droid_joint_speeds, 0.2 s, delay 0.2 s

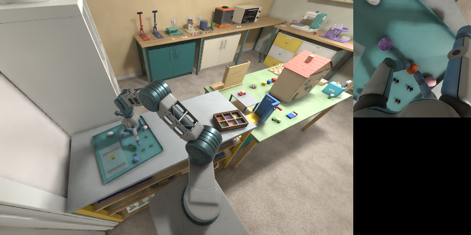R joints 29 -60 50 79 0 51 122, 608 161 831, 0 0 -100, -1 -100 0, 20, tips 0 -20 158, 124 0 138, 0 19 158, -124 0 138. Torso joints 595. Base. Head -25 49. Camera 11 130 1565, 60 -28 -75, -43 -91 0

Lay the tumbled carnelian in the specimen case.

[0.00, 0.00, -0.04, 0.01, 0.00, 0.04, 0.00, 0.97, 0.000, 0.010, 0.000, -0.018, 0.000, 0.018, 0.000, -0.006, 0.002, 0.014, 0.000, 0.013, 0.000, 0.000, 0.000, 0.00, 0.00, 0.00]
